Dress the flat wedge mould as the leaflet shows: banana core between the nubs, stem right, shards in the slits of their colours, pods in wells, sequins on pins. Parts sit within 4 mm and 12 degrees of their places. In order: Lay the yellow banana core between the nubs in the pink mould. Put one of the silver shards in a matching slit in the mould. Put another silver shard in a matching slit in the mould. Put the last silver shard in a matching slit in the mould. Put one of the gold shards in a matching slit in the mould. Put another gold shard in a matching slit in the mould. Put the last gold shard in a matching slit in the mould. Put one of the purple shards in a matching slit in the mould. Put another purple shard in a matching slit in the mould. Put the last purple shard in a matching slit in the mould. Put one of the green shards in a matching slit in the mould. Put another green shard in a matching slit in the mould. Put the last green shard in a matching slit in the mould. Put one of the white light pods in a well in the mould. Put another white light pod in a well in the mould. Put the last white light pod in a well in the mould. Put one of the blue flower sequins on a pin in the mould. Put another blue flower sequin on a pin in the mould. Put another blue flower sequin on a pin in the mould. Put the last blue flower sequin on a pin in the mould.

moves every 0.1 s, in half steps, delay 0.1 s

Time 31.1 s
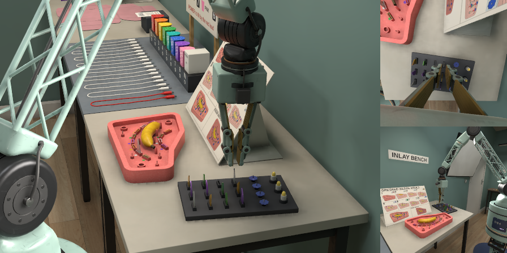C525 R527686607499600500599501512014e483505556

hold
R500502500
hold
hold
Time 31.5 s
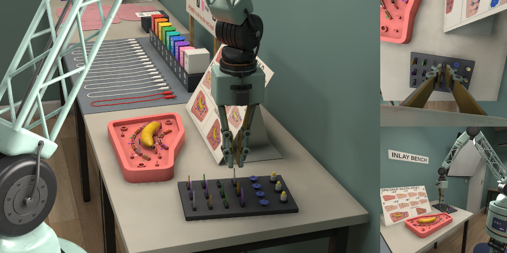C525 R527687607500600500599500513014e483505556

R500510500
R500522500
R500530500
R498528499
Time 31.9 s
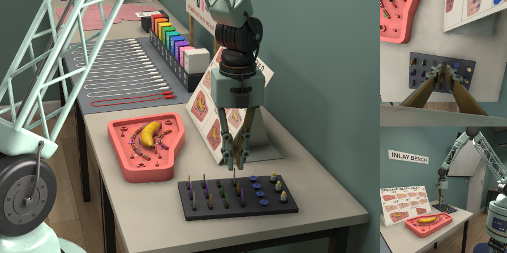C525 R527689607500600500599500513014e484507558

R500524500
R500520500
R500512500
hold
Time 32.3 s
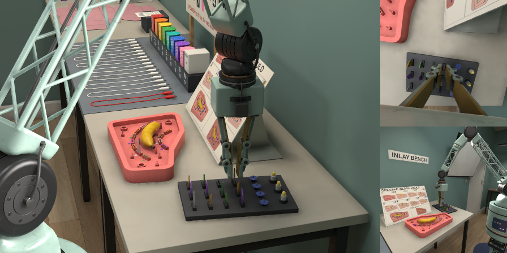C525 R527695607500600500599500513014e486510561

hold
R500498500500500500486
hold
hold
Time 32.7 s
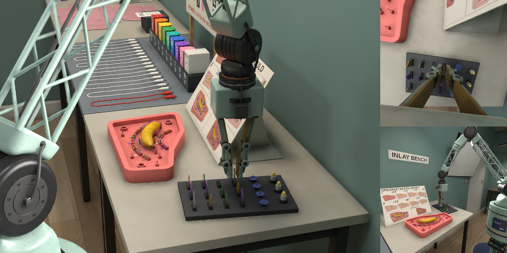C525 R527696607500600500599500513009e486510561

hold
hold
hold
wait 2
R500480500
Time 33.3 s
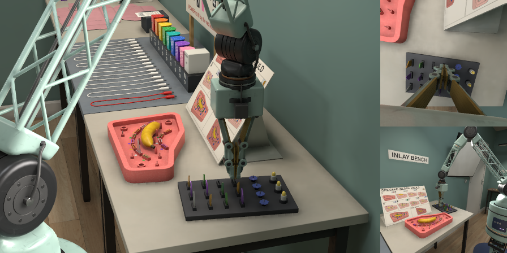C525 R527696607500600500599500513001e486510561

R499458502
R492432507
R485424517
R466428537
